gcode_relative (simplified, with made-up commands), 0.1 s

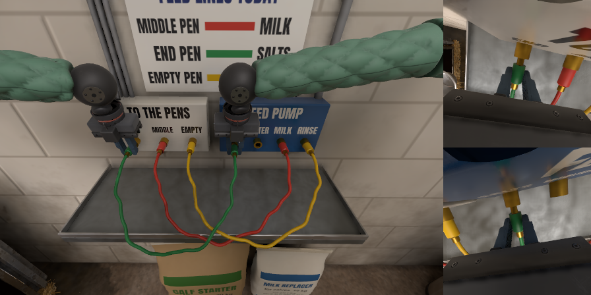R 597 -6 1025, 20 1 -98, 5 -100 0, 20. L 581 304 1023, 21 1 -98, 4 -100 0, 20. Camera 147 7 1357, 81 4 -59, 6 -100 0

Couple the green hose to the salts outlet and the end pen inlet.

T1 G91 G1 X4.1 Y0.3 Z0.2 A-0.1 B-0.3 C0.0 S0.2
T2 G91 G1 X3.8 Y0.1 Z-0.3 A0.0 B-0.4 C-0.1 S0.1
